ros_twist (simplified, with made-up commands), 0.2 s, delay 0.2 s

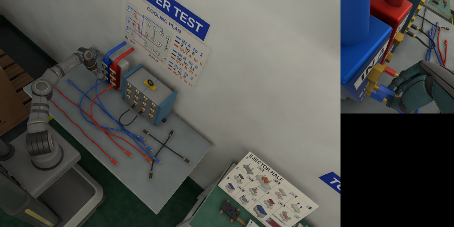R 592 200 118, 29 27 -92, -12 -94 -31, 10, tips 9 25 105, 20 47 106, 4 47 107. Base. Camera -60 -570 1392, 50 19 -84, 61 -77 19

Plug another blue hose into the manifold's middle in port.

twist: {linear: {x: 0.019, y: 0.006, z: 0.003}, angular: {x: 0.00, y: 0.00, z: 0.00}}
gripper: {position: 0.000}
thumb: {thumb_x: 0.000, thumb_y: 0.000, thumb_z: 0.000}
index: {index_x: 0.000, index_y: 0.000, index_z: 0.000}
middle: {middle_x: 0.000, middle_y: 0.000, middle_z: 0.000}
cmd_vel: {linear: {x: 0.000, y: 0.000}, angular: {z: 0.00}}
